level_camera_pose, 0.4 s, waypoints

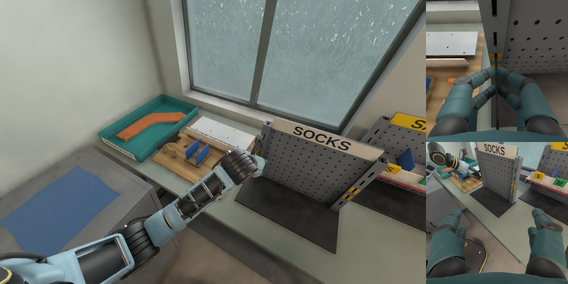R 418 347 -30, -24 47 85, 97 5 25, 112, tips 19 -66 131, 19 66 131, -19 66 131, -19 -66 131. L 148 479 392, 39 68 62, 84 1 -55, 0, tips 19 5 130, 19 -8 131, -19 -6 130, -19 6 130. Base. Head 11 44. Camera 613, 0 69 72, 100 0 0
R605587242476547585597505525112t500500500i500500500m500500500r500500500 L537620348539568562584501445000t500500500i500500500m500500500r500500500 B500500500 E500500

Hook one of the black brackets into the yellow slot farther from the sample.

L538620350t500480488i500532478m500531478r500470479
